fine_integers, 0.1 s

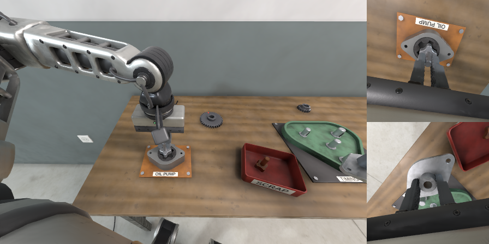R 364 -315 965, 0 0 -100, 27 96 0, 29. L 306 146 915, 0 0 -100, -28 96 0, 12. Base. Head 19 44. Camera 118 26 1210, 68 23 -70, 32 -95 0
36434,-31480,96506,-4201,-31119,54,2937,30586,14630,91537,-4466,31073,63,1194,0,0,0,3255,7689

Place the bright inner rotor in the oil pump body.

36421,-31477,96561,-4208,-31124,45,42,30600,14641,91021,-4464,31068,62,0,2,4,-2,3251,7686
